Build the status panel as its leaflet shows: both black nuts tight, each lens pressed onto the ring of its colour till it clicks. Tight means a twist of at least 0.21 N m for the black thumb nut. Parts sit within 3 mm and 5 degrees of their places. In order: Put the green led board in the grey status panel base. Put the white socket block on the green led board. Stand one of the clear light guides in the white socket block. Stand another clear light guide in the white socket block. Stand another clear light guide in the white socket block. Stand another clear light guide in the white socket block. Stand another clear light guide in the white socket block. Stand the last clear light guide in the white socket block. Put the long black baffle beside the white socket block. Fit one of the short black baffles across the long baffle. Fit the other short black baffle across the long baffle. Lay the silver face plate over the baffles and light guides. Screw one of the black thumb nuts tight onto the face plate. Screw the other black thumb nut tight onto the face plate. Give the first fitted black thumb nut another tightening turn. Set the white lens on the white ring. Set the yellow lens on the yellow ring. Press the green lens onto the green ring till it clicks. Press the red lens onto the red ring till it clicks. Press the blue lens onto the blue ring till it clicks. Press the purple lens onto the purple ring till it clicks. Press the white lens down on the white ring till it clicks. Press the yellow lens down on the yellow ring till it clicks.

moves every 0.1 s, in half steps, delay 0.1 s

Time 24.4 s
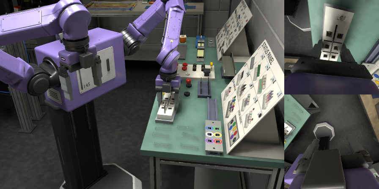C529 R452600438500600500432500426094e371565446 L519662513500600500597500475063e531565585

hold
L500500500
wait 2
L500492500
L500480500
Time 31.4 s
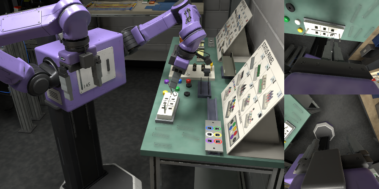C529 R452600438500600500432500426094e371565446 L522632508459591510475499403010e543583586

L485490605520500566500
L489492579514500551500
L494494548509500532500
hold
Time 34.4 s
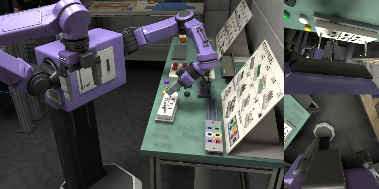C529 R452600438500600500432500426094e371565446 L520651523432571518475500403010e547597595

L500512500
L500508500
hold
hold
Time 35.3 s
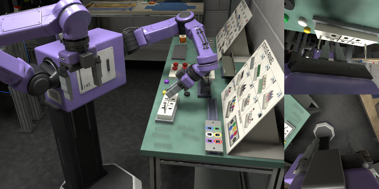C529 R452600438500600500432500426094e371565446 L520653523432571518475500403019e547598595

hold
L500490500
L500478500
L500454500
L500434498498502498500
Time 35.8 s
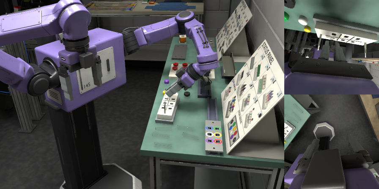C529 R452600438500600500432500426094e371565446 L520650523432571517476500403019e547597595

L502422488496504489500
L505426472494506477500
L510446449488508460500
L516470428483512443504e488454449
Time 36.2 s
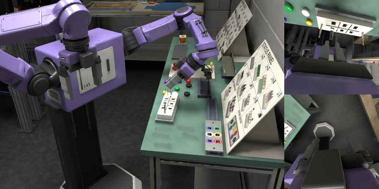C529 R452600438500600500432500426094e371565446 L521639519439578517473500404019e545590593

L521490410477514429500e488458439
L525500399472516421500e486460435
L528504393469516418500
L528506389465518415500
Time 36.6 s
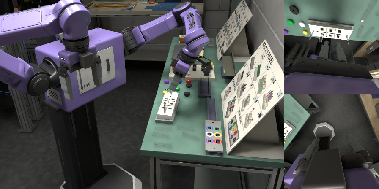C529 R452600438500600500432500426094e371564446 L524638505474596510466501406023e543584584

L529512387463518417500
L527520385461518417500
L527534385459518418500e485492433
L527548385457518418500e486502427
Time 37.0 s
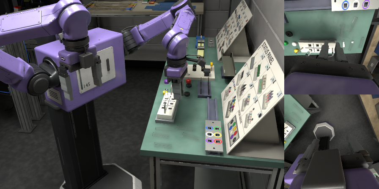C529 R452600438500600500432500426094e371564446 L529641488518598493458501409023e540579573

L525562386456518422500e487514421
L520568392457518428500e485520417
L513562411463518441500
L507548432471514457500
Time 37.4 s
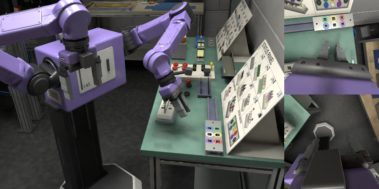C529 R452600438500600500432500426094e371565446 L533650472552580471450501413023e538581561

L502532460480510472500
hold
L499508494
hold
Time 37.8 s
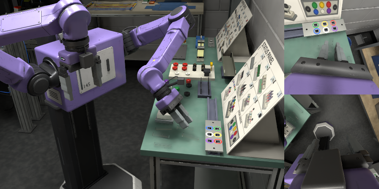C529 R452600438500600500432500426094e371565446 L534654467560571463447500415023e537583556

hold
hold
L500514500
L502530500500502500500
L500548502
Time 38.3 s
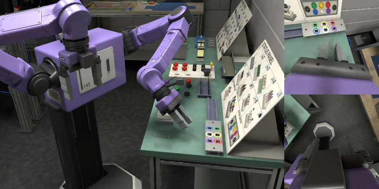C529 R452600438500600500432500426094e371565446 L533655467560571462447500415023e537584555

L500556502e508530487
L500550502
L500538500
hold
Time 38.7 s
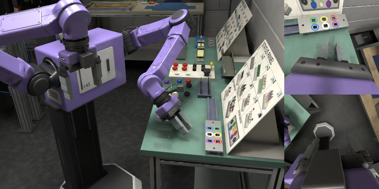C529 R452600438500600500432500426094e371565446 L534663467560571462446500416023e538587553

hold
hold
hold
hold
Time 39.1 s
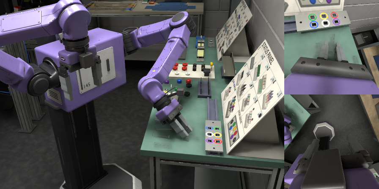C529 R452600438500600500432500426094e371565446 L534665467560571462446500416023e538588553

L500500500500500500477
hold
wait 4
L500494502
L500486502
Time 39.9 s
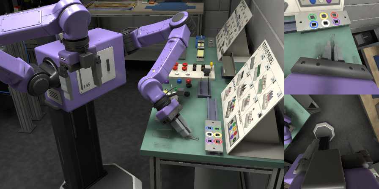C529 R452600438500600500432500426094e371565446 L534665467560571462446500416010e538588553

L505468507503500505500
L514450514506498511500
L527428531513494522500e514474561
L541414545521492534500e519474580
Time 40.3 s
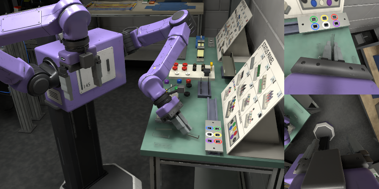C529 R452600438500600500432500426094e371565446 L535660468558573464446500416010e538585558

L549404563527488545500e520478588
L551400573532488554500e515480583
L543404584534486562500e510484575
L534412591537486569500e506488562
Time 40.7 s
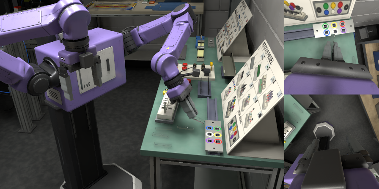C529 R452600438500600500432500426094e371564446 L542646477541588477452500412010e541582571

L519428596539484573500e504494547
L506446600538484577500
L489464602536484579500
L475478603535484581500
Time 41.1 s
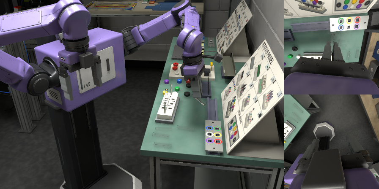C529 R452600438500600500432500426094e371564446 L545635492506600498459500409010e542581578

L457486604533484582500
L444490604531484582500
L431490600529484582500
L424488593526484577500
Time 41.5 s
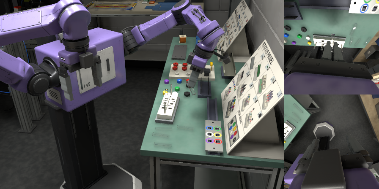C529 R452600438500600500432500426094e371564446 L538633508464593512468499405010e543583585

L431488578522486564500
L444492560516490549500
L464494537511494530500
hold
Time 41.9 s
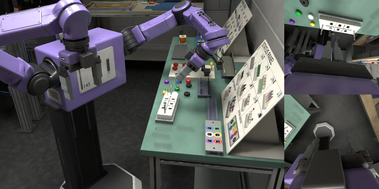C529 R452600438500600500432500426094e371564446 L528631519435574516475499403010e544586592

hold
L497500504502500502500
hold
hold
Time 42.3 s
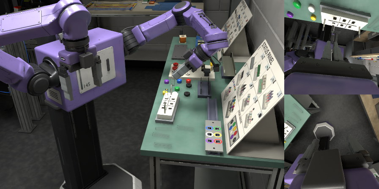C529 R452600438500600500432500426094e371564446 L526631521432571518475500403010e544586592

L500520500e506516501
L500542500
L500566500
L500580500
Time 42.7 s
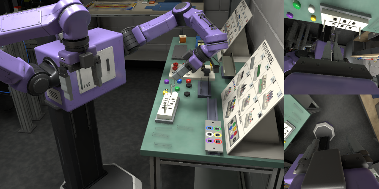C529 R452600438500600500432500426094e371565446 L526635521431571518475500403010e545589592

L500576500
L498560502
L500536500
L500518500
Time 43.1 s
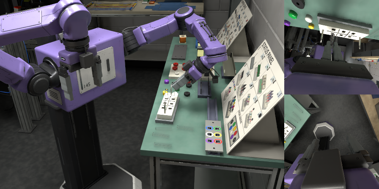C529 R452600438500600500432500426094e371565446 L526645521431570518475500403010e546593592

hold
hold
hold
hold
L500502500
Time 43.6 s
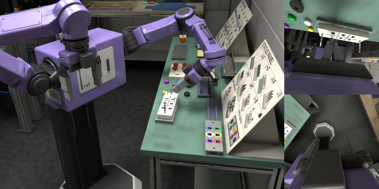C529 R452600438500600500432500426094e371565446 L526647521431571518475500403010e546593592

L500504500
L500508500
L500512500
L500514500
L500514500
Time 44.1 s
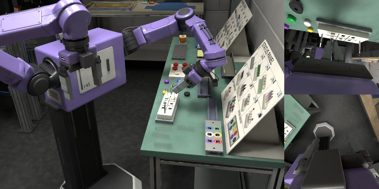C529 R452600438500600500432500426094e371565446 L526648521431571518475500403010e547594592

L500514500
L500514500
L498514500
L498514500
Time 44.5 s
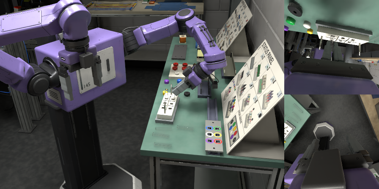C529 R452600438500600500432500426094e371565446 L527650521431571518475500403010e547594591

L500514500
L500510500
L500506500
hold
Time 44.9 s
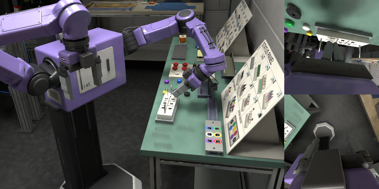C529 R452600438500600500432500426094e371565446 L526652521431571518475500403010e547595591

hold
L500502500500502500515
L500502500500502500509
hold
hold
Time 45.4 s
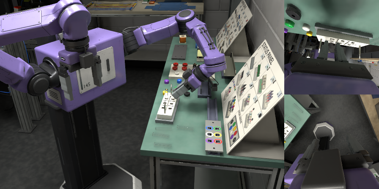C529 R452600438500600500432500426094e371565446 L526653521432571518475500403019e547595591

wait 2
L500490500
L500478500
L500454500
L501432496498498498500
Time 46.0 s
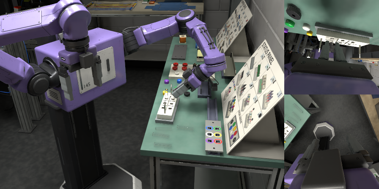C529 R452600438500600500432500426094e371565446 L526651521432571518474500403019e547594591

L505422483496498489500
L510424463494496477500
L517446432489494456500e487458467
L521470406486492439505
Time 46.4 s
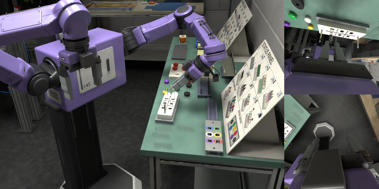C529 R452600438500600500432500426094e371565446 L528640518436576516476500403019e545588590

L520490388484490424500
L515502383481490416500
L502506387480488412500
L488506397480490410500
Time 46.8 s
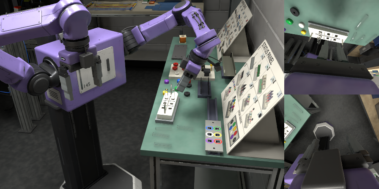C529 R452600438500600500432500426094e371564446 L531638502469595508481502402024e541580580

L474514409481490408500e445434426
L461522419483490408500
L445538430483490408500
L430552442484490410500
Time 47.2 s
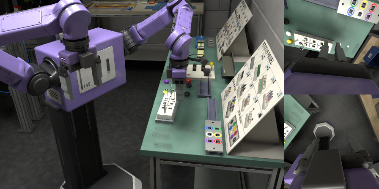C529 R452600438500600500432500426094e371564446 L527640488517599500487502401024e532569567

L418564456488490415500e360442364
L414568470489492421500e345462359
L424562482492494436500
L443548489494496452500
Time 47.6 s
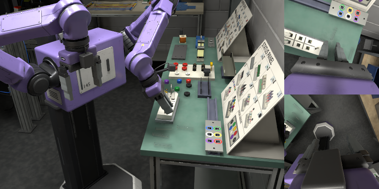C529 R452600438500600500432500426094e371564446 L515649480558582497493501400024e510562546

L466530495497498471500
L484516499
hold
hold
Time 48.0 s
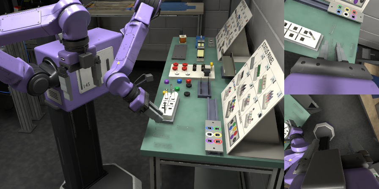C529 R452600438500600500432500426094e371564446 L509654479571571496495500400024e501562539

hold
hold
L498514500
L500528500
L500546500500502500500
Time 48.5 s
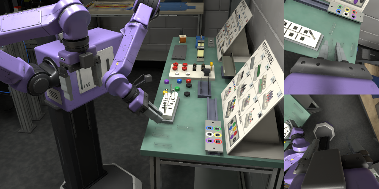C529 R452600438500600500432500426094e371564446 L509655479571571496494500400024e500563538

L500554500
L498550500
L500538500e503520482
hold
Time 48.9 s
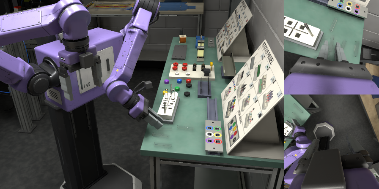C529 R452600438500600500432500426094e371564446 L509663479571570496494500400024e500566534

L500510500
hold
hold
hold
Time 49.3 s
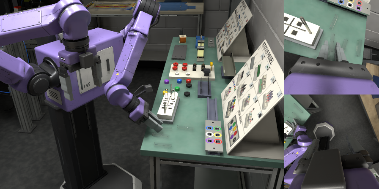C529 R452600438500600500432500426094e371565446 L509665479571570496494500400024e500567534

L500500500500500500476
hold
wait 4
L500494500
L500484502500500502500
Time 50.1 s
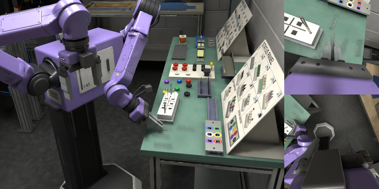C529 R452600438500600500432500426094e371565446 L509665479571570496494500400010e500567534

L501464504501502506500
L503442509500502512500
L505418517502504525500e560464579
L508398528504504537500e584464607
